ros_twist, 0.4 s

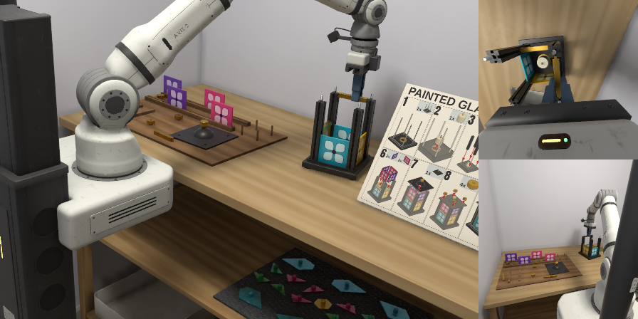R 673 -248 185, 0 0 -100, 98 22 0, 10. Base. Camera -669 -1005 626, 70 60 -39, 67 -74 6

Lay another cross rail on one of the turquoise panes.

twist: {linear: {x: -0.001, y: 0.000, z: -0.137}, angular: {x: 0.00, y: 0.00, z: 0.00}}
gripper: {position: 0.000}
cmd_vel: {linear: {x: 0.000, y: 0.000}, angular: {z: 0.000}}
